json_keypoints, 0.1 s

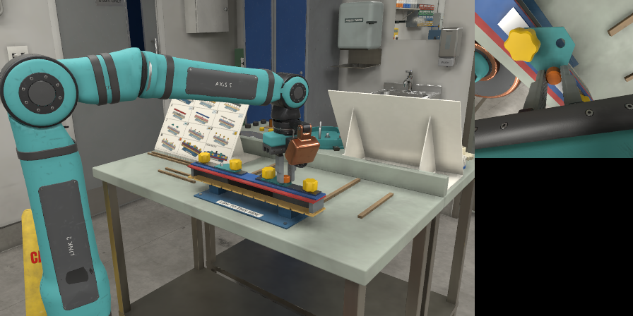R 497 -271 106, 0 0 -100, 77 -64 0, 21. Base. Camera -461 -635 477, 85 44 -30, 46 -89 -3
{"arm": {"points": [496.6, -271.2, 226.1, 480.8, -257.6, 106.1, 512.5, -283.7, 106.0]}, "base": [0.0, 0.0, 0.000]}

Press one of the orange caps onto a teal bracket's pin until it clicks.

{"arm": {"points": [495.8, -270.3, 218.0, 488.2, -263.5, 98.0, 503.6, -276.2, 98.0]}, "base": [0.0, -0.1, 0.000]}
